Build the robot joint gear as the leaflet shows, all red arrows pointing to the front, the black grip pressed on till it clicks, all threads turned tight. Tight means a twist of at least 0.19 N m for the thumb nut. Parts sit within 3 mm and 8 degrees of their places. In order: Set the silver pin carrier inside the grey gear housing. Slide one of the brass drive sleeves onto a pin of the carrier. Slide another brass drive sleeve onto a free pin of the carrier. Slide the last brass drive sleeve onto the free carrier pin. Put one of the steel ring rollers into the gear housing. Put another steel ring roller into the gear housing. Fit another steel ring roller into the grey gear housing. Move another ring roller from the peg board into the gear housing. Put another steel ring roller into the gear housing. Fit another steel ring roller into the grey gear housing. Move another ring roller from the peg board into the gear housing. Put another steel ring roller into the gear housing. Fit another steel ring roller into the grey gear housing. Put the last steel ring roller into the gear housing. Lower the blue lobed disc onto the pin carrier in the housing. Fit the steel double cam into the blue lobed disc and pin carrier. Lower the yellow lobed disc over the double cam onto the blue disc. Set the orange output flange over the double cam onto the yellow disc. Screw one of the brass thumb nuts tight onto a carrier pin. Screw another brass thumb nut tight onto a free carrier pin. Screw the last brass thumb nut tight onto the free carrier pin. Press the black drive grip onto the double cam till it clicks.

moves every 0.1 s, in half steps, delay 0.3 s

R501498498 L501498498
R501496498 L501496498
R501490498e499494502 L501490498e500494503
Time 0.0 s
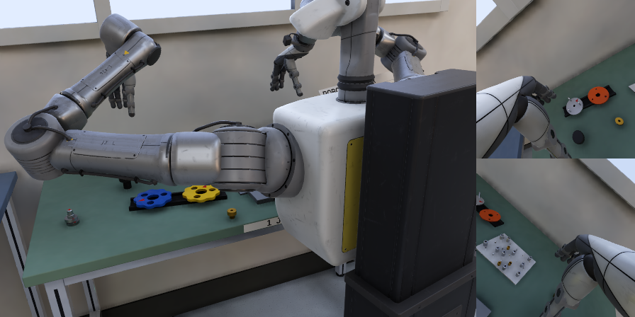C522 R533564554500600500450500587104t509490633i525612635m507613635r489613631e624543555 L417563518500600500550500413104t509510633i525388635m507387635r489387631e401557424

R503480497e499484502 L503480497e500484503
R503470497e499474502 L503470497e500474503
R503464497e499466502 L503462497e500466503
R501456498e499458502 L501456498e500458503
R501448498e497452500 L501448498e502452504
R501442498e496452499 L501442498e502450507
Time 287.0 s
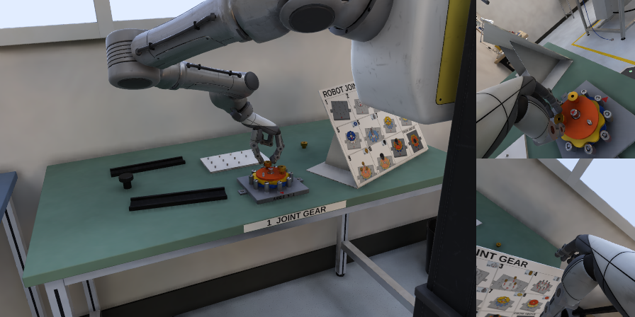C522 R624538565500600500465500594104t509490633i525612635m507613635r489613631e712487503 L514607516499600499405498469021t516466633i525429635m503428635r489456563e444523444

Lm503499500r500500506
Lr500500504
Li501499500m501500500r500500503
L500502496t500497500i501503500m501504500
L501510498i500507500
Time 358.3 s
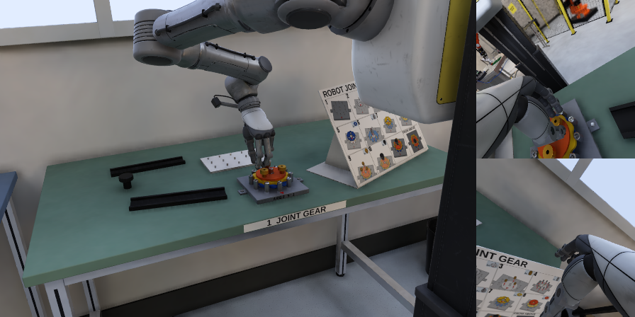C522 R624538565500600500465500594104t509490633i525612635m507613635r489613631e711487503 L504603504500600500448500586026t515471634i526428635m507428634r489454562e455513464

L388502514500414500500m500493500r500500503e464496435
L388502514500416500500e470490441
L388502514502416501500e474492445
L389504512502416501500e477494447
L388502514502414501500e481494452
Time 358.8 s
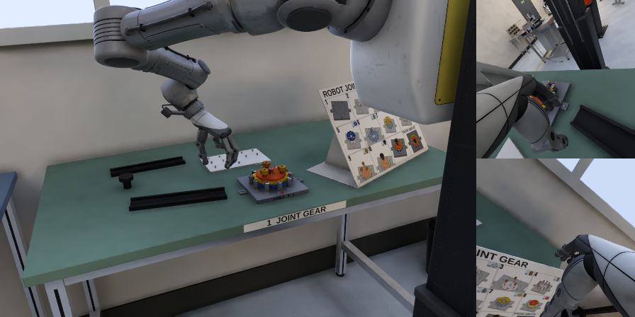C522 R623538565500600500465500594104t509490633i525612635m507613635r489613631e712487503 L475603508500600499403500525056t513485634i526413635m507413635r489456571e441511445

L386504513502414501500e485496459
L388502514502416501500e489494468
L391504513502416501500e492492474
L390502515502414501500
L391504513501414503500
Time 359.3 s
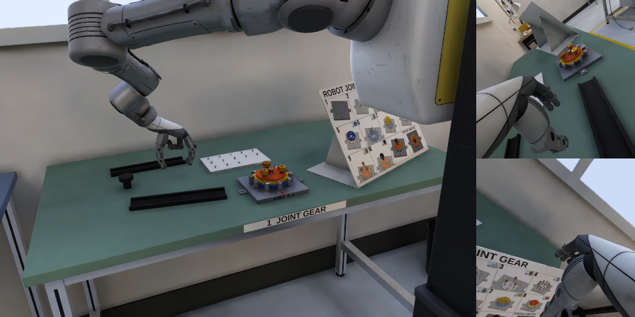C522 R623538564500600500465500594104t509490633i525612635m507613635r489613631e711487503 L445605512501600499414500449057t513486634i526413635m507412635r489456571e435508431

L392502514501416503500
L404502514501426503500e505478524
L424502511501440503500e508478535
L452500507501460503500e506486534
L482498503e504496521
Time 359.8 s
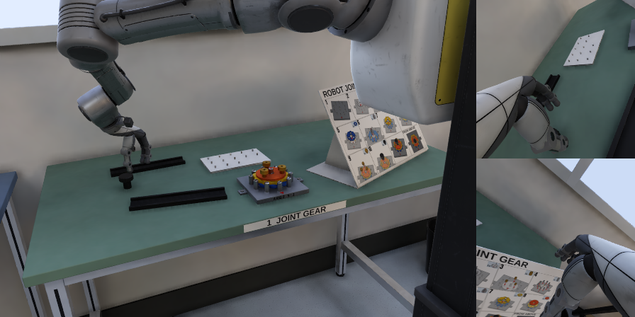C522 R623538564500600500465500594104t509490633i525612635m507613635r489613631e711487503 L415606517501600499473500404057t513486634i526413635m507412635r489456571e433505427

Le503502511
hold
hold
L503500499
Le500522488
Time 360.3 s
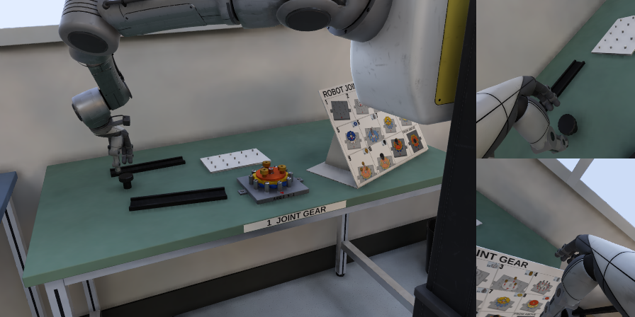C522 R623538565500600500465500594104t509490633i525612635m507613635r489613631e711487503 L407606518501600500497500400057t513486634i526413635m507412635r489456571e434501431

Le498534476
Le498540471
Le500542472
L502498497e502548473
Le504550472
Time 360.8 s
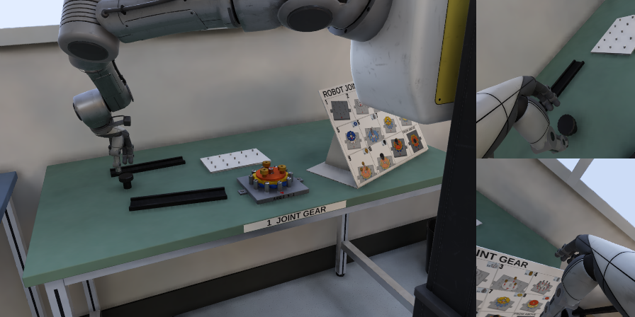C522 R623538565500600500465500594104t509490633i525612635m507613635r489613631e711487503 L407606518500600499496499400057t513486634i526413635m507412635r489456571e433506427

Le507552476
Le508546482
hold
hold
L501498498502496501500t500499500i499501500
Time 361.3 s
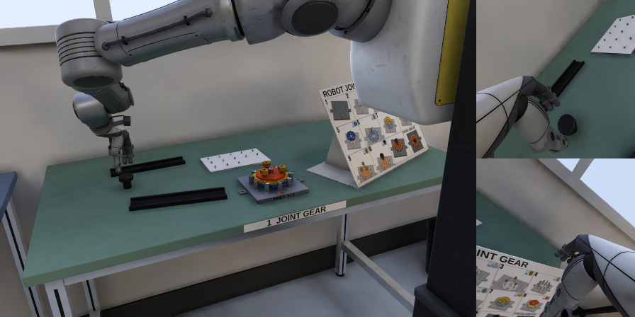C522 R623538565500600500465500594104t509490633i525612635m507613635r489613631e711487503 L407606518500600499497499400057t513486634i526413635m507412635r489456571e434515421

L501506498500476500500t501495500i499504500m500504500
L503514499500456500500t501494500i500505500m500505500
L504528500502462501500i500505500m500505500
L505540499503478502500t501496500i500505500m500505500
L503538499t501497500i500505500m500505500
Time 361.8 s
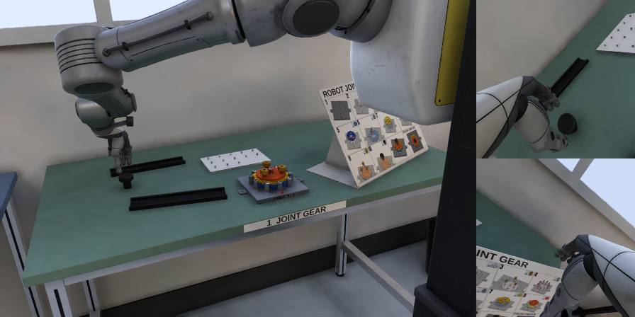C522 R623538565500600500465500594104t509490633i525612635m507613635r489613631e711487503 L406607518500600499508499400052t513483634i525415635m507414635r489456571e434518419

L503528499t501497500i500505500m500505500
L501512498t501497500i500499500m500505500
L502504497500500500500t500501500m500502500
Lt500491499i500505500m500504499r500500499
Lt502480496i499511498m499508497r500500497
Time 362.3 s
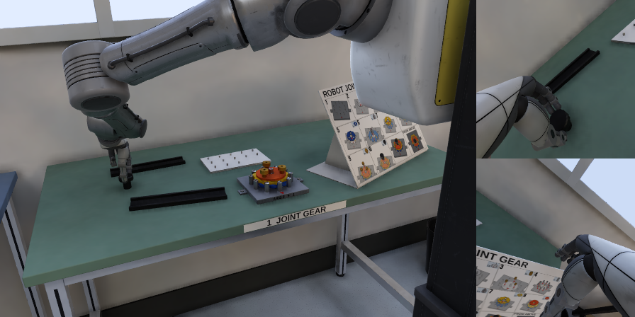C522 R623538565500600500465500594104t509490633i525612635m507613635r489613631e711487503 L407615519500600500523500403040t514478634i526422635m507422635r489456571e436525418

L501496498t503471492i499515496m499513495
L501490498t502473492r500500497
L503466499t502472492i498515497m500514496r500500497
L505440499t502472492r500500497
L528420495500502500500t502472492r500500497
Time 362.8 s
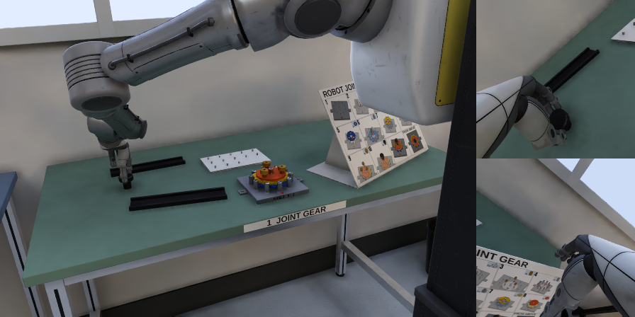C522 R623538565500600500465500594104t509490633i525612635m507613635r489613631e711487503 L407615518500600500523500403036t514476634i526424635m506423635r489456568e436525418

L561416491500508500500t502472492r500499497
L594438490500514500500t502472492r500499497
L618470488498516499500t502472492r500499497
L632488489498518499500t502472492
L634492488499518497500t502472492r500499498
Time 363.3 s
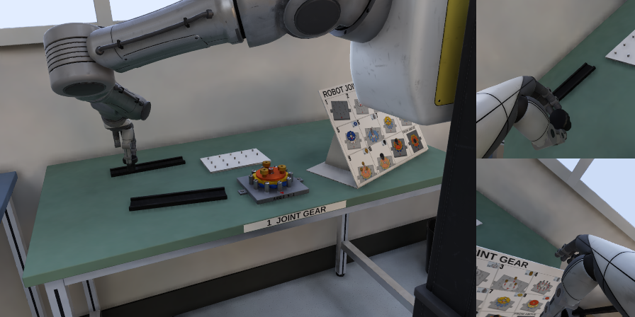C522 R623538564500600500465500594104t509490633i525612635m507613635r489613631e711487503 L415599518499600501519501402036t514476634i526424636m507424635r489456563e433517412

L634492488501518498500t502472492r499498499
L633492487501518498500t502472492
L631492486499520497500t502472492e506518513
L632490489499520497500t502472492e507520520
L632490489498518499500t502472492e510528527
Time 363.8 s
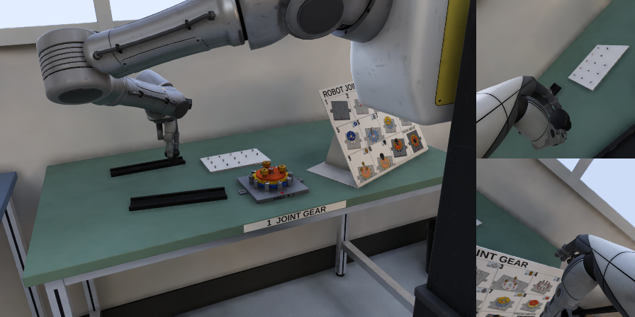C522 R623538565500600500465500594104t509490633i525612635m507613635r489613631e711487503 L448596515499600501504501400036t514476634i526424636m507424635r489454560e432519406

L632492489498518499500t502472492e514538531
L629490489500518500500t502472492e517538538
L630492488500518500500t502472492
L628490487501518498500t502472492
L624490489499518497500t502472492
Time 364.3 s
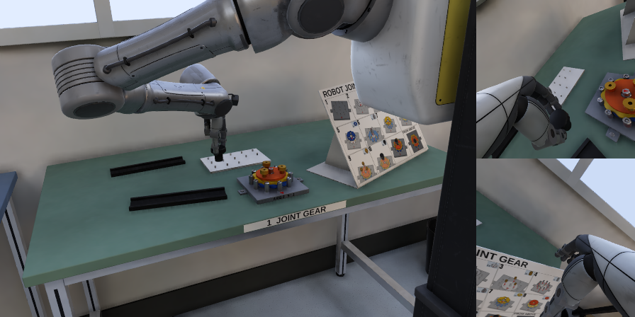C522 R623538565500600500465500594104t509490633i525612635m507613635r489613631e711487503 L482593512499600500487500401036t514476634i526424636m507424635r488453560e435526410

L603492490498514499500t502472492
L576494493500510500500t501472492
L541496494500506500500t501472492
L515498495t501472492
L500498496499502497500t501472492
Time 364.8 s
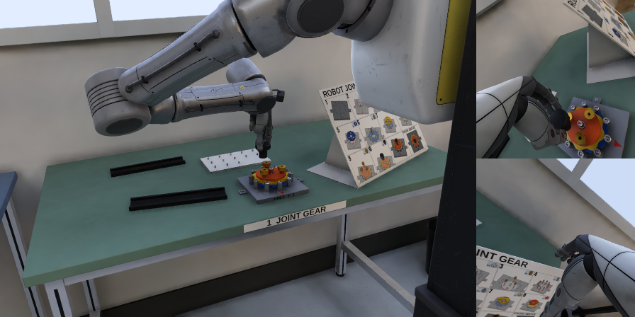C522 R624538565500600500465500594104t509490633i525612635m507613635r489613631e711487503 L513591509499600500473500404036t514476634i526424636m507424635r488453560e442537422

Lt501472492
Lt501472492
Lt501472492
Lt501472492
Lt501472492
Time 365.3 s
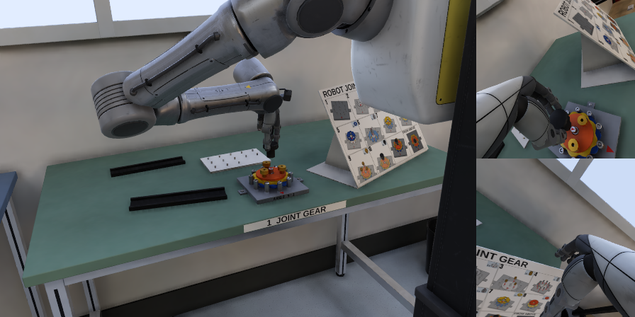C522 R623538565500600500465500594104t509490633i525612635m507613635r489613631e711487503 L517591508500600500471500404036t514476634i526424636m507424635r488453560e444539424

L500498500t501472492
Lt501472492
Lt501472492
Lt501472492
Lt501472492
L499500497t501472492
L498502496t501472492
L498510496t501472492i498515496
L498522496t501472492
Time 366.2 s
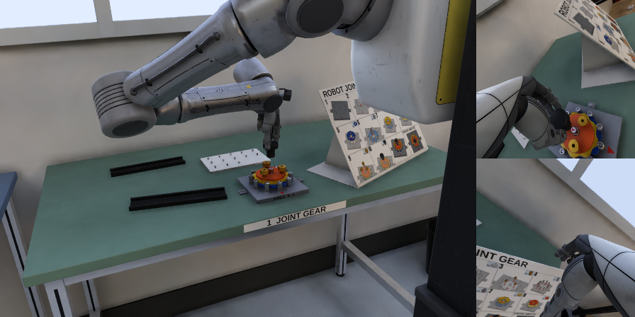C522 R624538565500600500465500594104t509490633i525612635m507613635r489613631e711487503 L517591509500600500471500404036t514476634i526424636m507424635r488453560e444539424

L499532497t501472492e505512499
L502534497t501472492
L501530498t501472492
L499524497t501472492
L498518496t501472492
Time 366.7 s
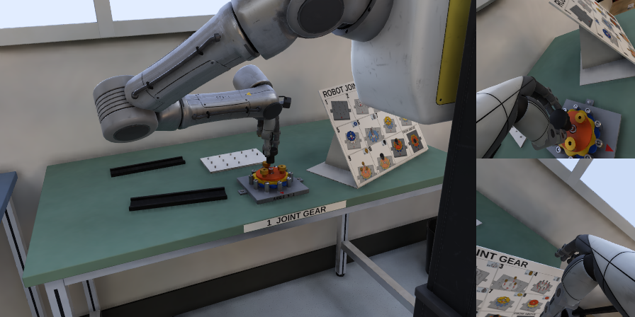C522 R624538565500600500465500594104t509490633i525612635m507613635r489613631e711487503 L516597509500600500471500404036t514476634i526424636m507424635r488453560e444541423

L499516497t501472492
L499512497t500472492
L499506497t500472492
Lt500472492
Lt500472492
